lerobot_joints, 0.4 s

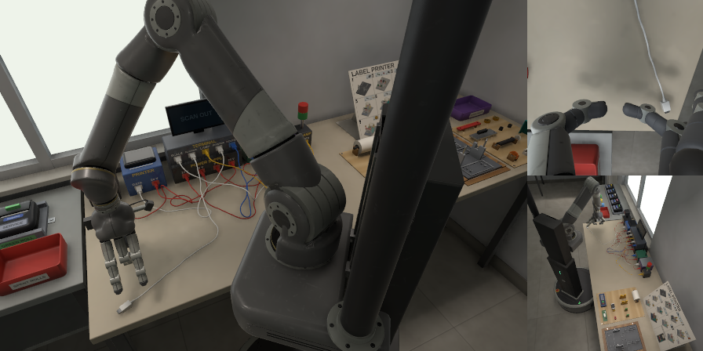R joints 28 41 32 116 -48 40 -109, 541 -6 69, 0 0 -100, -63 78 0, 23, tips 0 -24 158, 30 124 157, 0 22 160, -30 124 157. Torso joints 796. Base. Camera -9 457 816, 24 -74 -63, -96 -29 -2
{"j1.pos": 27.8, "j2.pos": 40.8, "j3.pos": 32.1, "j4.pos": 115.6, "j5.pos": -48.1, "j6.pos": 39.8, "j7.pos": -108.8, "grip.pos": 15, "thumb_x.pos": 0.0, "thumb_y.pos": -24.4, "thumb_z.pos": 157.6, "index_x.pos": 30.3, "index_y.pos": 124.5, "index_z.pos": 156.8, "middle_x.pos": 0.0, "middle_y.pos": 22.1, "middle_z.pos": 159.9, "ring_x.pos": -30.3, "ring_y.pos": 124.3, "ring_z.pos": 157.1, "t1.pos": 796.4, "forward.pos": 0.0, "left.pos": 0.0, "turn_left.pos": 0.0}

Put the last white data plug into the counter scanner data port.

{"j1.pos": 28.2, "j2.pos": 39.7, "j3.pos": 39.0, "j4.pos": 118.9, "j5.pos": -47.1, "j6.pos": 43.9, "j7.pos": -119.4, "grip.pos": 15, "thumb_x.pos": 0.0, "thumb_y.pos": -24.3, "thumb_z.pos": 157.6, "index_x.pos": 30.3, "index_y.pos": 124.3, "index_z.pos": 157.0, "middle_x.pos": 0.0, "middle_y.pos": 22.2, "middle_z.pos": 159.8, "ring_x.pos": -30.3, "ring_y.pos": 124.4, "ring_z.pos": 157.4, "t1.pos": 796.4, "forward.pos": 0.1, "left.pos": 0.0, "turn_left.pos": 0.0}
